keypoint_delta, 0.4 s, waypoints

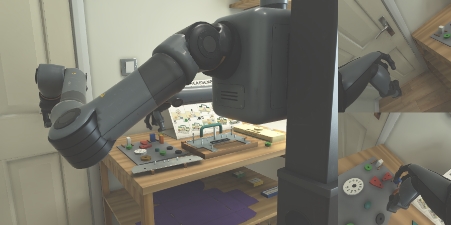R -68 277 1097, 1 100 0, -57 1 82, 26, tips 17 17 110, 27 75 109, 6 44 75, -13 40 66. L -376 211 846, -1 100 2, 50 2 -87, 19, tips 17 -22 107, 26 -71 109, 6 -44 75, -13 -41 67. Base. Camera 356, -1 18 98, 100 4 0

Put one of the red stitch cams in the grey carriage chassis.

R451551486489500502506499501t500501497i500499501m500500501r500500501 L546494424506501495502501504t500500500i500500500m500500501r500500500 B500500500
